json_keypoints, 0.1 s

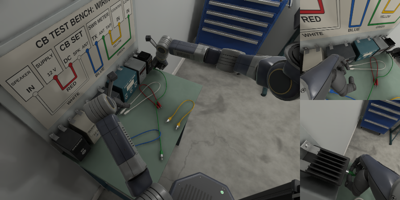R 620 -451 887, 36 36 -86, -5 -91 -41, 2, tips 18 35 106, 19 57 108, 6 45 62, -10 44 55, -22 42 51. L 564 -85 1019, -32 -59 -74, -94 8 34, 11, tips 17 -28 106, 18 -66 108, 6 -43 74, -10 -40 66, -21 -39 60. Base. Camera 270 230 1602, 29 -53 -80, -88 -47 -1
{"right": {"points": [576.9, -494.4, 990.2, 620.3, -441.1, 891.2, 619.2, -460.7, 882.5], "thumb": [18.4, 34.5, 106.1], "index": [18.5, 56.6, 107.5], "middle": [6.4, 45.4, 62.2], "ring": [-10.3, 43.9, 55.5], "little": [-21.9, 42.4, 50.6]}, "left": {"points": [602.9, -14.0, 1108.1, 549.4, -83.6, 1024.7, 578.9, -86.2, 1013.9], "thumb": [17.5, -28.0, 106.4], "index": [17.7, -65.6, 107.9], "middle": [6.4, -43.4, 74.3], "ring": [-9.8, -40.3, 66.1], "little": [-21.5, -39.2, 59.9]}, "base": [0.0, 0.0, 0.000]}

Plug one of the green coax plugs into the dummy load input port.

{"right": {"points": [577.2, -493.5, 991.0, 620.4, -441.0, 891.6, 619.3, -459.3, 883.5], "thumb": [18.3, 33.4, 106.2], "index": [18.5, 57.6, 107.5], "middle": [6.4, 45.4, 62.3], "ring": [-10.9, 43.8, 55.2], "little": [-21.7, 42.2, 50.1]}, "left": {"points": [602.9, -14.0, 1108.2, 549.3, -83.6, 1024.9, 579.0, -86.2, 1014.0], "thumb": [17.3, -27.7, 106.8], "index": [17.6, -65.7, 108.0], "middle": [6.6, -43.4, 74.9], "ring": [-9.9, -39.7, 65.7], "little": [-21.3, -39.2, 59.9]}, "base": [-0.1, 0.0, 0.000]}
